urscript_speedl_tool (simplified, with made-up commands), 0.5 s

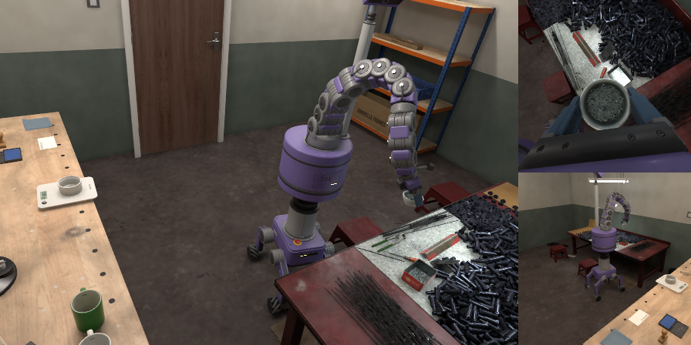R 725 824 1218, 49 86 8, 18 0 -98, 81. Base. Camera 1241, 6 53 84, 99 -10 0

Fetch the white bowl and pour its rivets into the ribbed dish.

speedl(in_tool([0.003, -0.001, 0.002, 0.00, 0.00, 0.00]), a=5)
rq_move(76)
set_base([0.010, -0.031, -0.071])
